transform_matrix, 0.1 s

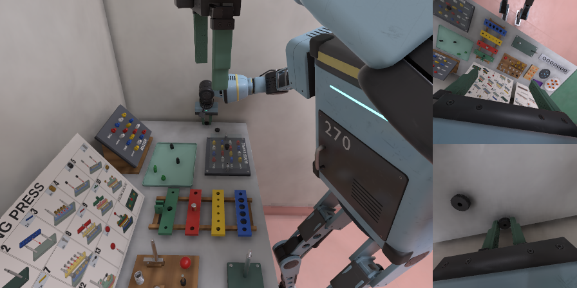R 285 -700 16, -7 -27 -96, 97 -24 0, 24. L 432 -13 523, 0 0 -100, 0 100 0, 110. Base. Camera 512 332 632, -22 -78 -58, -97 25 2
right matrix: 0.235 0.970 -0.066 0.285 0.930 -0.244 -0.274 -0.700 -0.282 0.003 -0.959 0.016; gripper: 0.024
left matrix: -1.000 -0.002 0.003 0.432 -0.002 1.000 0.000 -0.013 -0.003 0.000 -1.000 0.523; gripper: 0.110
base: 0.000 0.000 0.000

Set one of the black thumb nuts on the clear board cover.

right matrix: 0.235 0.970 -0.066 0.284 0.930 -0.244 -0.275 -0.697 -0.282 0.003 -0.959 0.028; gripper: 0.000
